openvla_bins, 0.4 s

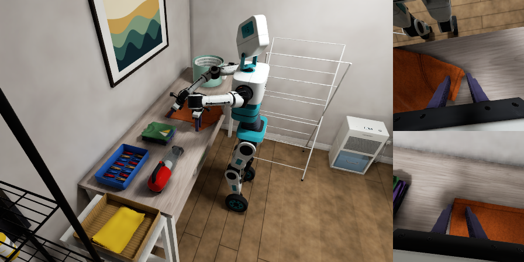R -221 -132 1915, -52 53 67, 34 -59 73, 39. L 14 -24 1785, 1 78 62, -34 59 -74, 46. Base. Camera 1111, 0 -78 -62

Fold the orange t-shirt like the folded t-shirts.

128 129 129 128 128 128 77 128 129 128 128 128 128 92 128 128 128
